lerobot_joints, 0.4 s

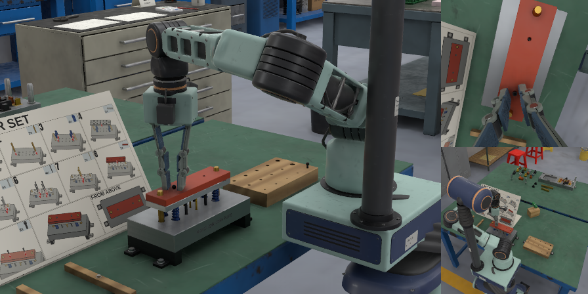R joints -105 66 -103 124 63 87 39, 319 226 963, 0 0 -100, -87 -49 0, 17. Torso joints 321. Base. Camera -624 1220 1484, 60 -73 -32, -77 -63 -1
{"j1.pos": -104.6, "j2.pos": 66.4, "j3.pos": -102.9, "j4.pos": 123.8, "j5.pos": 63.3, "j6.pos": 86.7, "j7.pos": 39.4, "grip.pos": 13, "t1.pos": 320.9, "forward.pos": 0.0, "left.pos": 0.0, "turn_left.pos": 0.0}

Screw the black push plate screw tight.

{"j1.pos": -107.0, "j2.pos": 55.6, "j3.pos": -98.0, "j4.pos": 123.8, "j5.pos": 56.6, "j6.pos": 77.0, "j7.pos": -10.4, "grip.pos": 11, "t1.pos": 320.4, "forward.pos": 0.1, "left.pos": 0.2, "turn_left.pos": 0.0}
